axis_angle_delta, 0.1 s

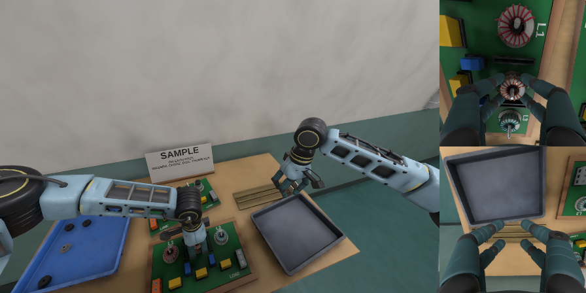R 415 -305 176, 0 0 -100, -9 100 0, 24, tips 19 -20 131, 19 20 131, -19 20 131, -19 -21 131. L 363 20 35, 0 0 -100, 99 16 0, 22, tips 19 19 130, 19 -19 131, -19 -19 131, -19 19 131. Base. Camera 140 -18 588, 80 -15 -58, -19 -98 0

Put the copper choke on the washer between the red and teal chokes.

right position: 0.0 0.0 0.0; thumb: 0.0 0.0 0.0; index: 0.0 0.0 0.0; middle: 0.0 -0.1 0.0; ring: 0.0 0.0 0.0
left position: 0.0 0.0 -0.3; rotation: -0.13 -0.99 0.06 0.1; gripper: 0.7; thumb: -0.1 -0.9 -0.3; index: 0.0 1.8 -0.7; middle: 0.0 1.8 -0.7; ring: 0.0 -1.8 -0.7
base: 0.0 0.0 0.0
